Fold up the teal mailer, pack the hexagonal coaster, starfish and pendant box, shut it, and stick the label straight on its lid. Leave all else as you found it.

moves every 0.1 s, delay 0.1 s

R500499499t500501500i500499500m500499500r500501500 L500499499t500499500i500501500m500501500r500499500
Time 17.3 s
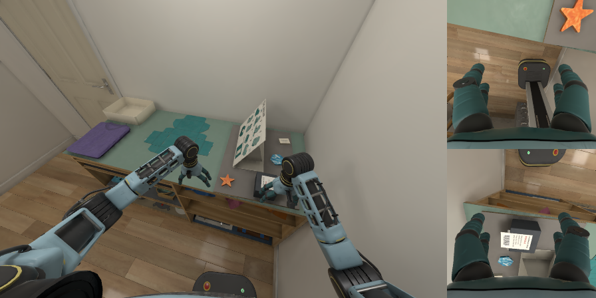C546 R555643320500600500400500509112t519434631i519566631m481566631r481434631e577614251 L467650343500600500600500491112t519566631i519434631m481434631r481566631e417598285

R491495508502500500500t500512500i500488500m500488500r500512500 L498493496499511497500t500488500i500512500m500512500r500488500
R477489522506500499500 L496483491498527493500
R463484535510500499500t500511500i500489500m500489500r500511500 L494475489498542489500t500489500i500511500m500511500r500489500
R455481542513500499500t500510499i500490499m500490499r500510499 L494472489498550487500t500489500i500511500m500511500r500489500
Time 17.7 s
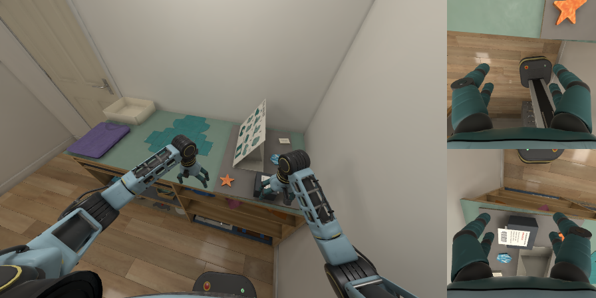C546 R551642324500600503400500509095t519445631i519556632m481556632r481444632e575614253 L466647342504600498597496475096t519555631i519444631m481444631r481556631e415597285

R454479543517500499500t500511500i500490500m500490500r500510500 L496473493501553486500t500489500i500511500m500511500r500489500
R455479542520500498500t500511500i500489500m500489500r500511500 L501476496503553485500t500489500i500511500m500511500r500489500
R458480540525500498500t500512500i500489500m500489500r500511500 L506480501507553485500t500489500i500511500m500511500r500489500
R460482537529500498500t500512500i500489500m500489500r500511500 L511483506511552486500t500489500i500511500m500511500r500489500
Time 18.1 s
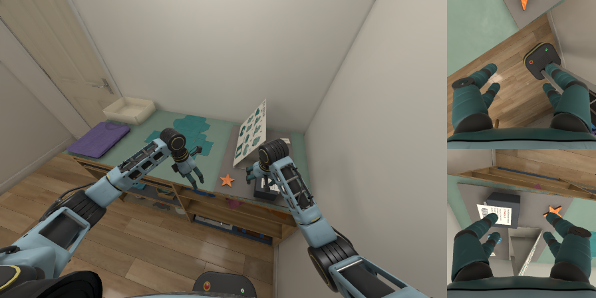C546 R537635339503598521400501509072t519457631i519545631m481545631r481455631e568611263 L466638340517598493564484425072t519543631i519455631m481455631r481545631e409593284

R462485534533500498500t500512500i500489500m500489500r500511500 L514488513516550487500t500489500i500511500m500511500r500489500
R464488531536500497500t500512500i500489500m500489500r500511500 L517493518520549489500t500488500i500511500m500511500r500489500
R471491523531500498500t500512500i500488500m500488500r500512500 L519499525524548492500t500488500i500512500m500512500r500488500
R483495513520499499500t500512500i500488500m500488500r500512500 L520503531528547495500t500487500i500512500m500512500r500488500
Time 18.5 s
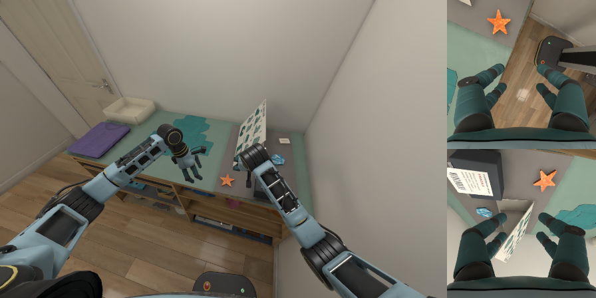C546 R524630352506584554401501510045t519471631i519533632m481533632r481467632e564611264 L470635344528596498509495401046t519530631i519467632m481467632r481533632e408591285

Rt500506500i500487500m500487500r500513500 L519509537530545500500t500494500i500513500m500513500r500487500
Rt500505500i500494500m500494500r500506500 L519513542533543504500t500494499i500506499m500506499r500494499
Ri500494500m500494500r500506500 L517515544534542510500i500506499m500506499r500494499
Rt500505499i500494498m500494498r500506498 L515515545534540515500t500494499i500506498m500506498r500494498
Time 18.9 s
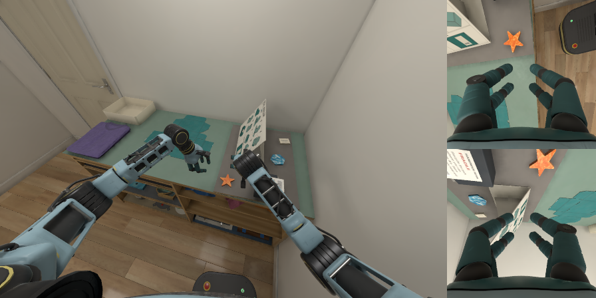C546 R521629354506577564400500510025t519481631i519521632m481521632r481479632e564612262 L477638358532594514459527413025t519520631i519479631m481479631r481521631e412590289

Rt500509497i500486495m500486495r500514495 L512512545534539520500t500490497i500514495m500514495r500486495
Rt500499500i500499500m500499500r500501500 L511508545533538524500t500497499i500506498m500506498r500494498e522489518
Rt500497501 L509501545531537528500t500503501i500498501m500498501r500502501
L508494545530536531500i500494503m500494503r500506503
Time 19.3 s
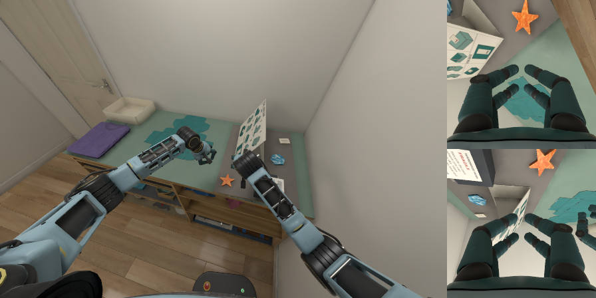C546 R521629354506577564400500509015t519484631i519515630m481515630r481485630e564612262 L481642375520590539416536460010t519514630i519487629m481487629r481513629e421587295

L507485545529535533500
L506479544528534534500
L504479535523527528500
L502486520514516518500
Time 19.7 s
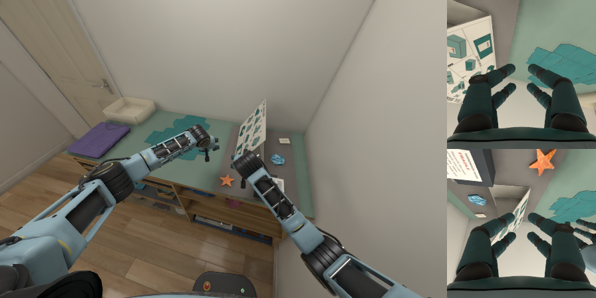C546 R521629354506577564400500509020t519482631i519518631m481518631r481482631e564612262 L482638389509581557401511500019t519518631i519483631m481483631r481517631e426583299

hold
L501497501
hold
hold
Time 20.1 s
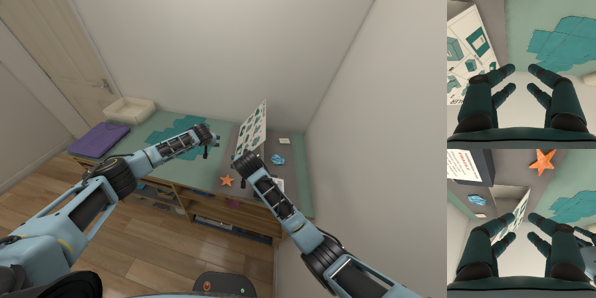C546 R521629354506577564400500509020t519482631i519518631m481518631r481482631e564612262 L483635393506577563400500510019t519518631i519482631m481482631r481518631e429581301

hold
hold
R500499498 L500499497
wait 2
R501499498
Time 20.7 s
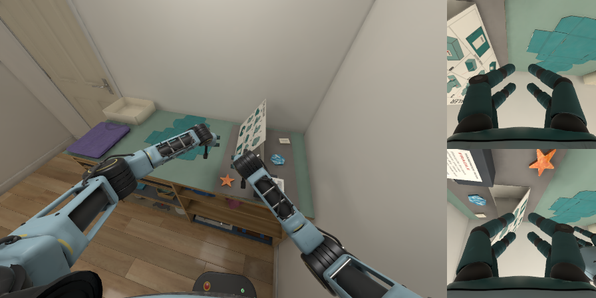C546 R521629354506577564400500509020t519482631i519518631m481518631r481482631e564612262 L482635393506577563400500510019t519518631i519482631m481482631r481518631e429581301

hold
hold
hold
hold
B502504499
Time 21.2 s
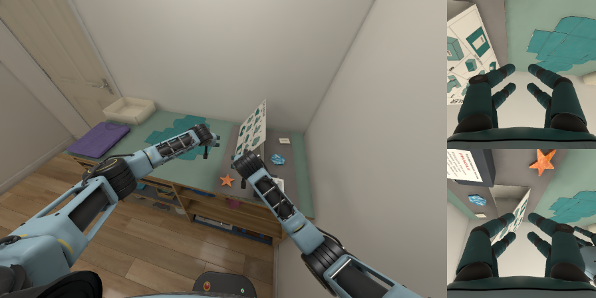C546 R521629354506577564400500509020t519482631i519518631m481518631r481482631e564612262 L482635393506577563400500510019t519518631i519482631m481482631r481518631e429581301

B505511498
B510518496
B513525495
B517532494
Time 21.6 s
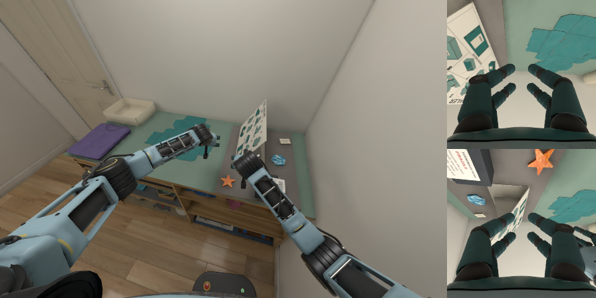C546 R521629354506576564400500509020t519482631i519518631m481518631r481482631e562612263 L482635393506577564400500510019t519518631i519482631m481482631r481518631e427581302

B520539493
B523544491
B526550490
B529554489
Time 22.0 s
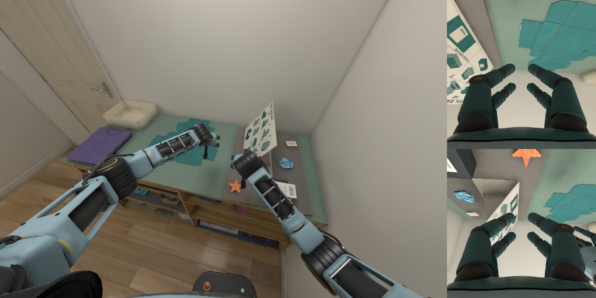C546 R521629354506577564400500509020t519482631i519518631m481518631r481482631e563612262 L482635393506577563400500510019t519518631i519482631m481482631r481518631e428581301

B531558489
B532561488
B533564488
B534565487
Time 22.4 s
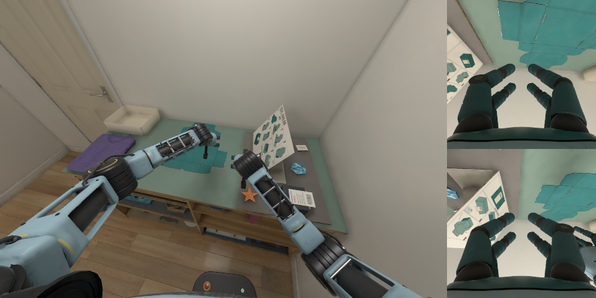C546 R521629354506577564400500509020t519482631i519518631m481518631r481482631e563612262 L482635393506577563400500510019t519518631i519482631m481482631r481518631e428581301

B535566487
B535566487
B534565487
B533563487
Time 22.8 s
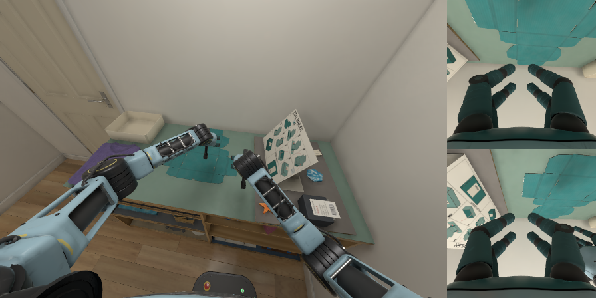C546 R521629354506577564400500509020t519482631i519518631m481518631r481482631e564612262 L482635393506577563400500510019t519518631i519482631m481482631r481518631e429581301

B532560488
R501499498 B530557489
B527553490
B525548491
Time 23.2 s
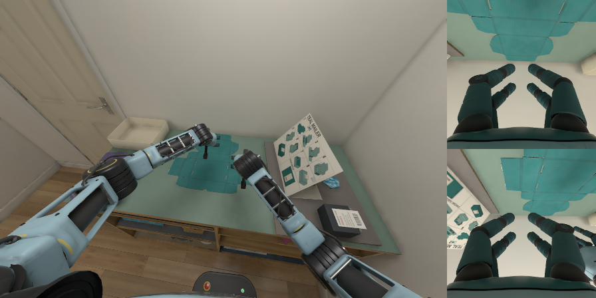C546 R521629354506577564400500509020t519482631i519518631m481518631r481482631e564612262 L483635393506577563400500510019t519518631i519482631m481482631r481518631e429581300

B522542492
B519537493
B516530494
B512523495
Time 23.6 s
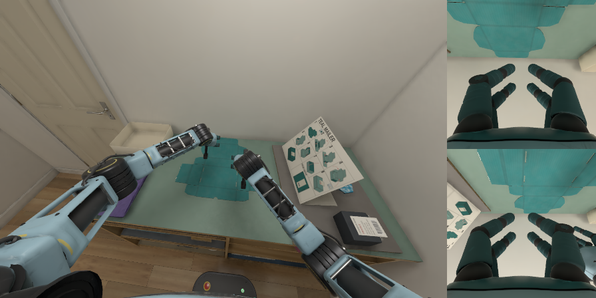C546 R522629353506577564400500509020t519482631i519518631m481518631r481482631e565612261 L483635392506577563400500510019t519518631i519482631m481482631r481518631e430581300

B508516496
B505509498
hold
hold
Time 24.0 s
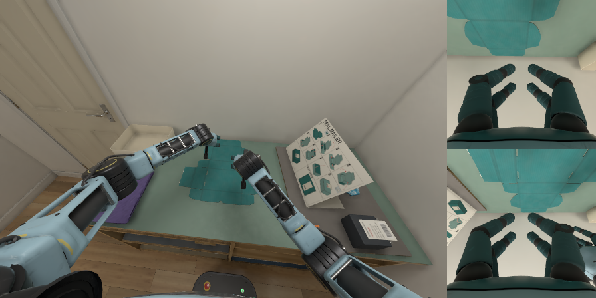C546 R522629353506577564400500509020t519482631i519518631m481518631r481482631e565612261 L483635392506577563400500510019t519518631i519482631m481482631r481518631e430581300

hold
hold
hold
hold
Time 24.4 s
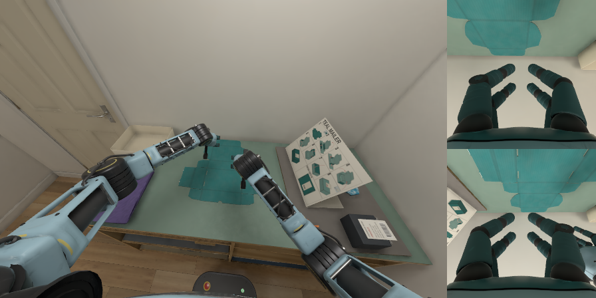C546 R521629354506577564400500509020t519482631i519518631m481518631r481482631e563612262 L482635393506577563400500510019t519518631i519482631m481482631r481518631e428581301

R500503499e500503501 L500502499e502503501
R501508498e500508501 L501508498e502509501
R501516498e500516501 L501515498e502517500
R501523499e499522501 L501523498e502523500
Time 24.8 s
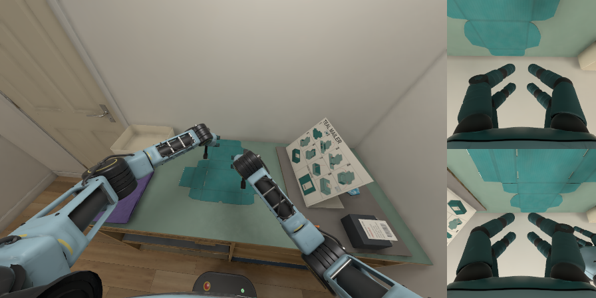C546 R521629354506577564400500509020t519482631i519518631m481518631r481482631e564612262 L483635393506577563400500510019t519518631i519482631m481482631r481518631e429581301

R500530499e499526500 L500530499e503527500
R500533499e500527499 L500532499e504529500
R500529499e500527500 L500529499e503528500
R501528499e500527501 L500528498e502528500
